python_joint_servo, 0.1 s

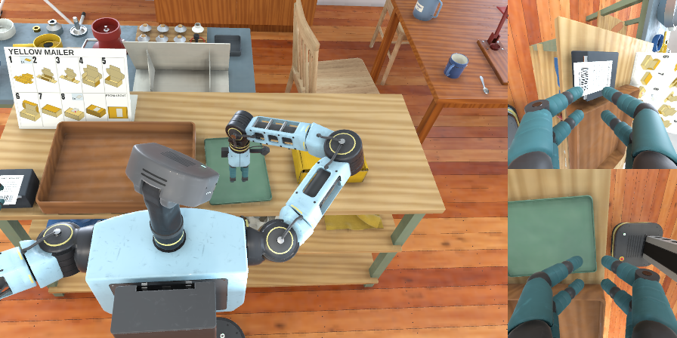R joints 116 46 -120 114 -77 74 61, 430 -173 166, 0 0 -100, -100 0 0, 23, tips 18 -20 131, 19 19 131, -19 20 131, -19 -20 131. L joints 79 122 -94 114 -83 36 -11, 379 554 154, 63 1 -77, 77 2 63, 24, tips 19 20 131, 19 -20 131, -19 -20 131, -19 20 131. Torso joints 696. Base. Camera -391 -86 1275, 60 -10 -79, -8 -99 7
right.servo_j([2.033, 0.811, -2.091, 1.988, -1.347, 1.293, 1.067])
right.gripper.move(0.023)
right.move_thumb(0.018, -0.020, 0.131)
right.move_index(0.019, 0.019, 0.131)
right.move_middle(-0.019, 0.020, 0.131)
right.move_ring(-0.019, -0.020, 0.131)
left.servo_j([1.371, 2.126, -1.647, 1.995, -1.441, 0.624, -0.196])
left.gripper.move(0.024)
left.move_thumb(0.019, 0.020, 0.131)
left.move_index(0.019, -0.020, 0.131)
left.move_middle(-0.019, -0.020, 0.131)
left.move_ring(-0.019, 0.020, 0.131)
torso.move(0.696)
base.move(0.000, 0.000, 0.000)

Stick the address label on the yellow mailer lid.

right.servo_j([2.030, 0.811, -2.093, 1.988, -1.350, 1.290, 1.067])
right.move_index(0.019, 0.020, 0.131)
left.servo_j([1.386, 2.131, -1.667, 1.973, -1.417, 0.609, -0.245])
left.move_index(0.019, -0.021, 0.131)
torso.move(0.698)
